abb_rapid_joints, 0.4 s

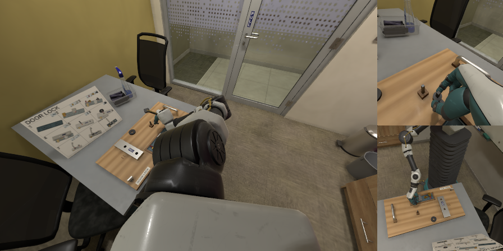R joints -36 59 83 -3 -32 137, 301 -644 108, 46 6 -89, 13 -99 0, 7, tips 15 31 124, 16 60 125, 7 45 63, -10 43 55, -22 42 51. Torso joints 448. Base. Head -83 51. Camera -1 -78 796, 7 -63 -78, -99 -12 0
MoveAbsJ [-35.8,58.6,82.8,-2.6,-32.2,136.8], vmax, fine, tool0;
g_MoveTo 7.3;
Set_thumb [15.3,30.5,123.7];
Set_index [15.6,60.4,124.9];
Set_middle [6.9,45.2,62.9];
Set_ring [-10.4,43.3,55.5];
Set_little [-22.0,42.1,50.6];
Set_torso [448.4];
Set_base [0.0,0.0,0.0];
Set_head [-83.2,50.8];

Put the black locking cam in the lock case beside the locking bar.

MoveAbsJ [-35.6,58.4,82.1,-2.4,-31.6,136.4], vmax, fine, tool0;
g_MoveTo 0.0;
Set_thumb [16.5,40.3,121.2];
Set_index [17.4,51.1,121.6];
Set_middle [6.9,45.3,63.0];
Set_ring [-10.2,42.8,55.6];
Set_little [-21.4,41.6,51.0];
Set_base [43.0,46.4,-6.2];
